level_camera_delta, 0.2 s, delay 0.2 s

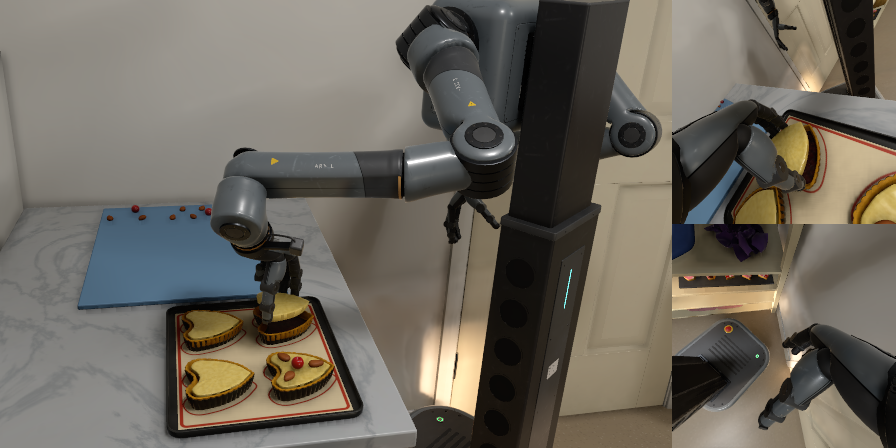R 365 650 1562, 37 84 -39, -75 52 41, 96, tips 17 -13 122, 29 106 123, 6 107 125, -18 107 121. L -73 551 996, 1 100 0, -32 0 -95, 74, tips 17 -1 124, 28 -92 125, 6 -91 125, -13 -41 60. Base. Camera 1432, 1 38 92, 100 -4 0

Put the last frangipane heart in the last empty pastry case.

L501518500500500500484t500497500i500503500m500502500r500500500 B500500500
